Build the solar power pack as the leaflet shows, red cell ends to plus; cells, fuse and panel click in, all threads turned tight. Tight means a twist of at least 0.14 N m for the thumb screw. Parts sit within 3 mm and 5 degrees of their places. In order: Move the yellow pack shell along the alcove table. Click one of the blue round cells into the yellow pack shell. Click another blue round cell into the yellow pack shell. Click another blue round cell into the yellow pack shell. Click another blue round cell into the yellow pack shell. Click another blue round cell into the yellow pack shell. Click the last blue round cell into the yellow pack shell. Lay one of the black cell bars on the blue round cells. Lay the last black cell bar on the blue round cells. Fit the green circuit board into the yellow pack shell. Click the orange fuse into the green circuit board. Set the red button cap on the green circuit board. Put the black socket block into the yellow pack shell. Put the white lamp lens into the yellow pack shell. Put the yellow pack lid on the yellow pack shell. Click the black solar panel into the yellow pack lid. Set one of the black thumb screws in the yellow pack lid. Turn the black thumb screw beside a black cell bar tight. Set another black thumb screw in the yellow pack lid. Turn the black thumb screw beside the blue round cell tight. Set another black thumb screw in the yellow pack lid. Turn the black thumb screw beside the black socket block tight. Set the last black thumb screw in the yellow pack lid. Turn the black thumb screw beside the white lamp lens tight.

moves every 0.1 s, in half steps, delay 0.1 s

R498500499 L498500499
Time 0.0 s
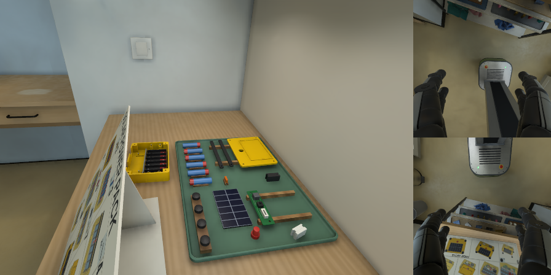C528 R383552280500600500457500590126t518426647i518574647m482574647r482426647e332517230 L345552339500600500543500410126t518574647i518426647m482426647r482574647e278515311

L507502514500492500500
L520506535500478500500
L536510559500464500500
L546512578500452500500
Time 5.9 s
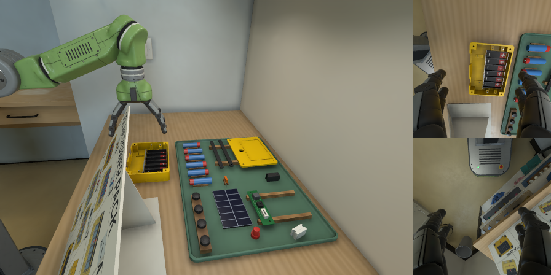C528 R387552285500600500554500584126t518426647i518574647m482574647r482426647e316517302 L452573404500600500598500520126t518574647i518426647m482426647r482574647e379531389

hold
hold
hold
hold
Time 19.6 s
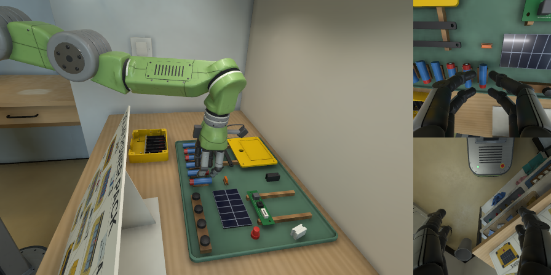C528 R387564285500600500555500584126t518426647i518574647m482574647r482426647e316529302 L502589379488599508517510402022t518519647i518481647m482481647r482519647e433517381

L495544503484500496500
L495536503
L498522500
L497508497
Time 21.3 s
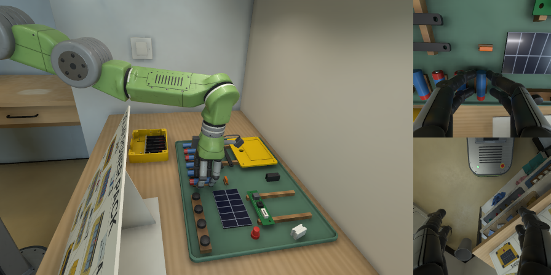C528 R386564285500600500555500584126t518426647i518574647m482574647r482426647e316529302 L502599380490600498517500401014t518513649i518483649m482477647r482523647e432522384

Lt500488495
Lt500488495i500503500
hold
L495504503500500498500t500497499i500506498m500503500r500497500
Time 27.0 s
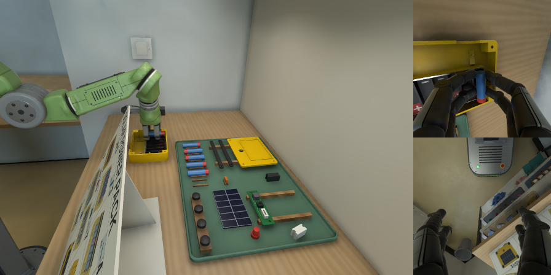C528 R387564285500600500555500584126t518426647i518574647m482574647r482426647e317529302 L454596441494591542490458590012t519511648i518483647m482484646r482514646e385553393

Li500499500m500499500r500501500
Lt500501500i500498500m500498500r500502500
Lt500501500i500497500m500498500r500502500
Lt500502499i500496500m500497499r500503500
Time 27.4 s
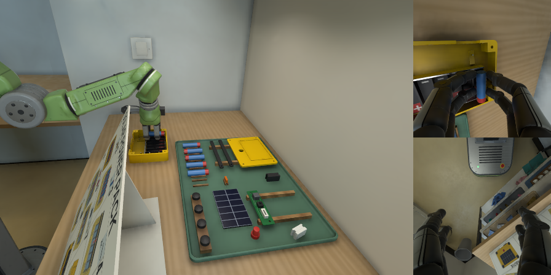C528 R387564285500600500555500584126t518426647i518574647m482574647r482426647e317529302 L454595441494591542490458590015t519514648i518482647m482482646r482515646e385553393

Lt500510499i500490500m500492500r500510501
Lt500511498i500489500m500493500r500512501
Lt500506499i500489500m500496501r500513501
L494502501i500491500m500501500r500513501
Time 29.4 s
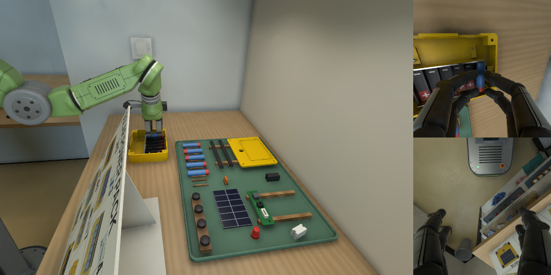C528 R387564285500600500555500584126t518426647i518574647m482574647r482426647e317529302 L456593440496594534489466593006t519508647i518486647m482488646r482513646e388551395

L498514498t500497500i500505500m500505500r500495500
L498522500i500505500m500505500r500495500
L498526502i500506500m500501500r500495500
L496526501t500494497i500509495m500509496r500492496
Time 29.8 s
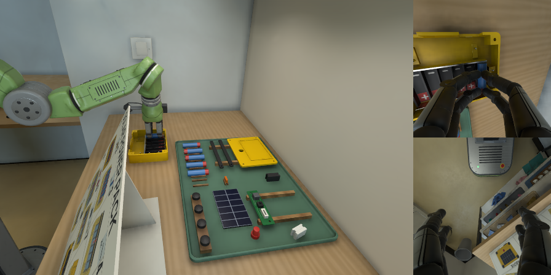C528 R387564285500600500555500584126t518426647i518574647m482574647r482426647e317529302 L456595440496594534489466593000t519505647i518491647m482492647r482508647e387552394

Li500510495m500508496
hold
hold
hold
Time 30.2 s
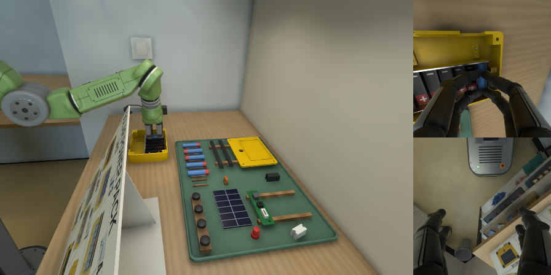C528 R386564285500600500555500584126t518426647i518574647m482574647r482426647e317529302 L456596440497594535488465593000t519505646i518490647m482494646r482509647e387552394

L495502503t500496498i500508496m500505497r500493497
L498484502t500503499i500501498m500498499r500499498
L500464500t500511500i500493499m500489500r500508499
L506448491498500500500t500514501i500489501m500486502r500512501
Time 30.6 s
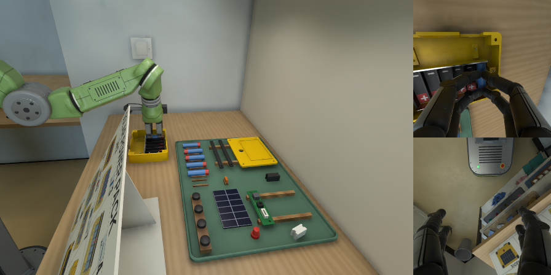C528 R387564285500600500555500584126t518426647i518574647m482574647r482426647e317529302 L457594440496594534489466593000t519506646i518491646m482493645r482508645e387552394

L523454464495500497500i500490501
L541466438491498496500m500494501
L555478420491498496500m500498500
L562486416489498493500
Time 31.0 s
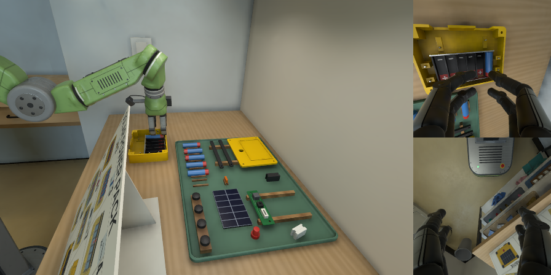C528 R386564285500600500555500584126t518426647i518574647m482574647r482426647e317529302 L463586431498595530487470595021t519519647i518481647m482481647r482519647e392549394

L562492416487498493500
L560494417487496493500
L558500417488498491500
L560506415490498491500
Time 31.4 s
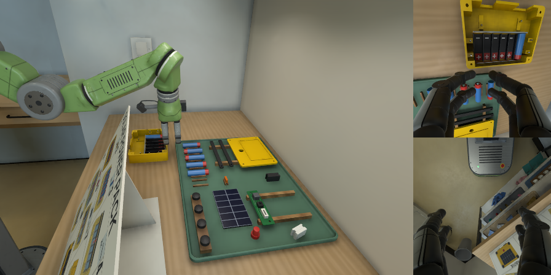C528 R387564285500600500555500584126t518426647i518574647m482574647r482426647e317529302 L475585415501597523485477596022t519519647i518481647m482481647r482519647e401546391

L560512415490498491500
L558516419488498491500
L548516433489500493500
L536512449491500494500
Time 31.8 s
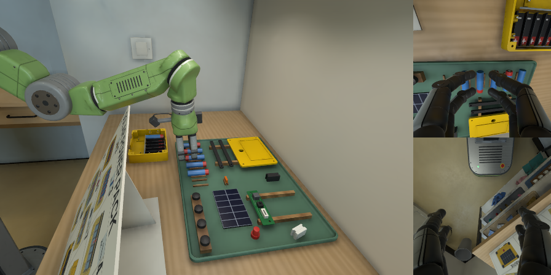C528 R387564285500600500555500584126t518426647i518574647m482574647r482426647e316529302 L490588395506599515482486597022t519519647i518481647m482481647r482519647e410544387

L522508466
L510504482497500495500
L502500492
L498498498
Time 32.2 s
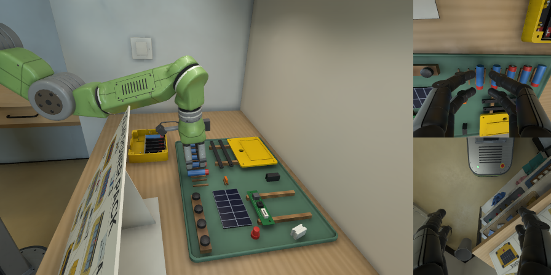C528 R387564285500600500555500584126t518426647i518574647m482574647r482426647e316529302 L495590389508599512482489598022t519519647i518481647m482481647r482519647e414542384

hold
hold
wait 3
L498512500
L500524502
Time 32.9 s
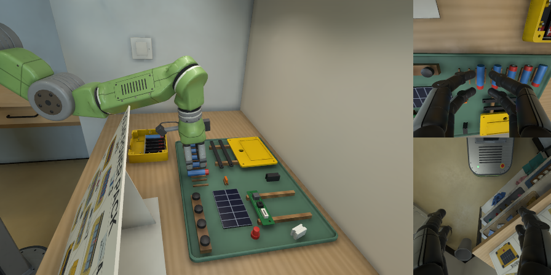C528 R387564285500600500555500584126t518426647i518574647m482574647r482426647e316529302 L495590389509599512482490598022t519519647i518481647m482481647r482519647e413542384

L500534502
L502536500
L500530500500502500500
L498518500
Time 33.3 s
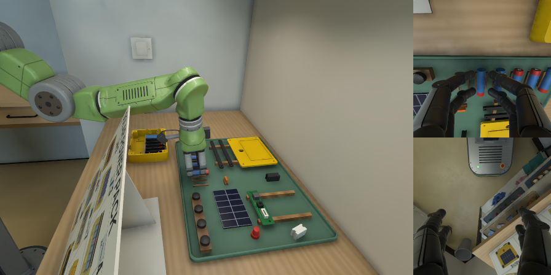C528 R387564285500600500555500584126t518426647i518574647m482574647r482426647e316529302 L495597389508599512482489598022t519519647i518481647m482481647r482519647e413543384

hold
hold
hold
hold
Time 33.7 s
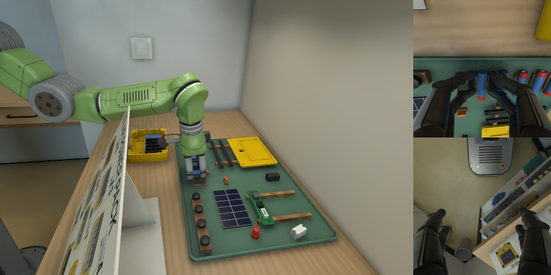C528 R386564285500600500555500584126t518426647i518574647m482574647r482426647e316529302 L495599389508599512483490598022t519519647i518481646m482481647r482519647e413544384

Lt500497501i500503501m500496500r500503500
hold
Lt500496501r500503500
Lt500495500i500502500m500497500
Lt499495500m500497500
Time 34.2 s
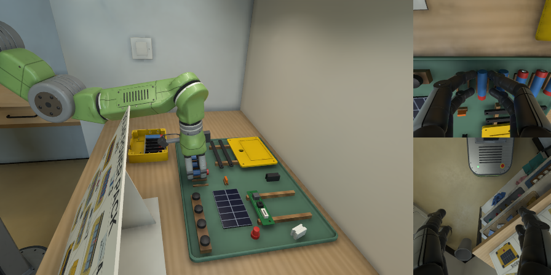C528 R386564285500600500555500584126t518426647i518574647m482574647r482426647e316529302 L495599389508599512482490598018t519517648i518482647m482478646r482522647e413544384

Lt499494500m500496501
Lt499493499
Lt499491497
Lt499488495m500498501
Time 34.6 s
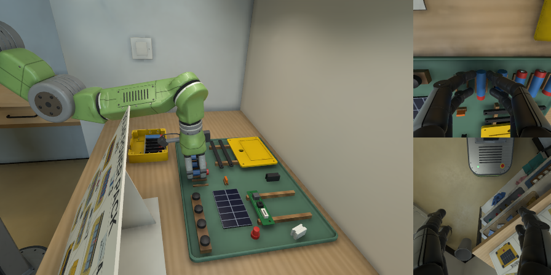C528 R386564285500600500555500584126t518426647i518574647m482574647r482426647e317529302 L495599389508599512482490598015t518513649i518482647m482476647r482523647e413544385

Lt500488495i500502500m500499501
hold
hold
L501504496496500516500t500498499i500502499m500504499r500497500
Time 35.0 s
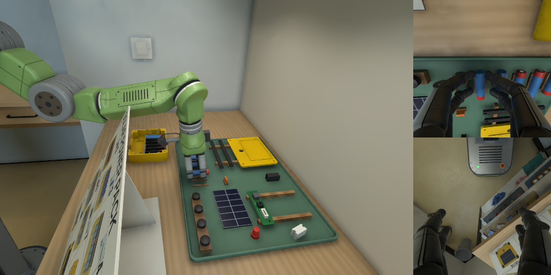C528 R386564285500600500555500584126t518426647i518574647m482574647r482426647e317529302 L495598389508599512483490598014t518511648i518481647m482476647r482523647e413544385

L503502497495500530500m500507499r500495500
L503498497495500530500r500495500
L502494498497500524500m500501501r500495500
L498494500497498514500m500498501r500495500
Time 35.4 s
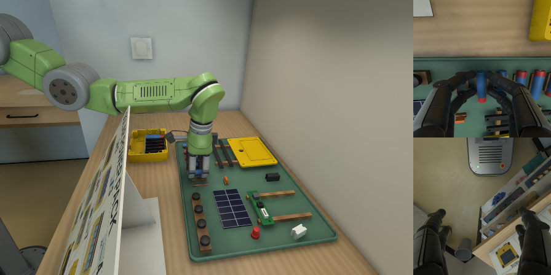C528 R387564285500600500555500584126t518426647i518574647m482574647r482426647e317529302 L496599389491599509485489598015t518513648i518482647m482482646r482518647e423536385

Lt500497499r500495500
L496498499i500501500m500498500r500495500
L496496499r500497500
L498486500t500494498i500507498m500507498r500494498
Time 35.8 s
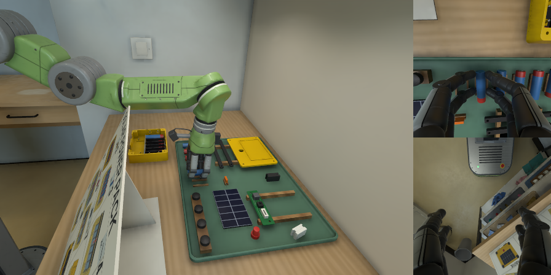C528 R387564285500600500555500584126t518426647i518574647m482574647r482426647e316529302 L496598389487599508484490598015t518512648i518481647m482480647r482514647e426532385

R498500500 L498474500t500490496i500513495m500513496r500489495
L498458500t500488494i500518493m500516494r500486493
L493450503498500500500i500518493m500511496r500490495
L474454517491500496500t500488495m500507498r500495498
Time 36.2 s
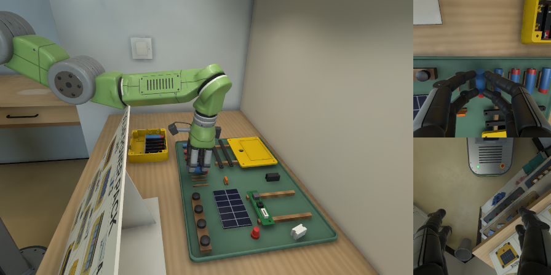C528 R387564285500600500555500584126t518426647i518574647m482574647r482426647e316529302 L496592389487599508484490598012t518510647i518482647m482491643r482505643e426532385

L451464534483498492500t500490495i500516493m500505498r500496498
L432474548476496490500i500516494
L422480556470496489500
L417492559468496487500
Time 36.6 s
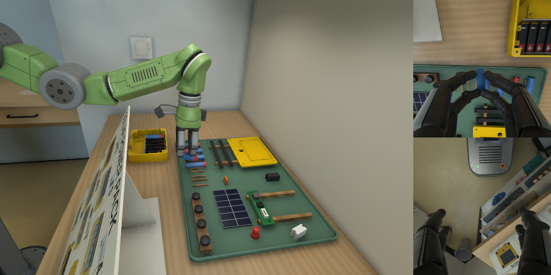C528 R387564285500600500555500584126t518426647i518574647m482574647r482426647e316529302 L487586395493600497483502598012t518510647i518482646m482492643r482504643e416538391

L417500559468496487500
L417510559468498487500
L419518557470498487500
L432518546476498490500
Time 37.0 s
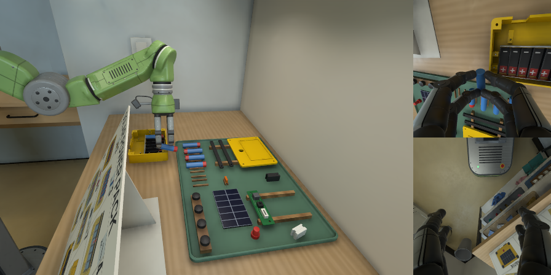C528 R387564285500600500555500584126t518426647i518574647m482574647r482426647e317529302 L468586408505596471482529594012t518510646i518482646m482492643r482504642e398546399

L447516535481500494500
L466510523489500495500
L479508512493500496500
L491504504
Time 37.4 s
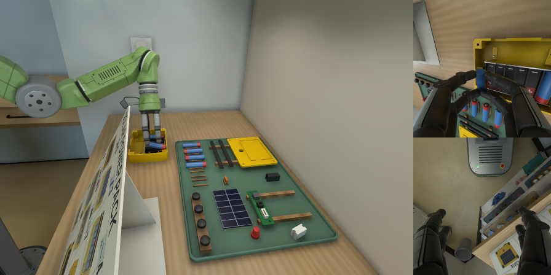C528 R387564285500600500555500584126t518426647i518574647m482574647r482426647e317529302 L459589415511591460483542589012t518510646i518483646m482492643r482504642e389550401

hold
hold
hold
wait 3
L492504500503500486500
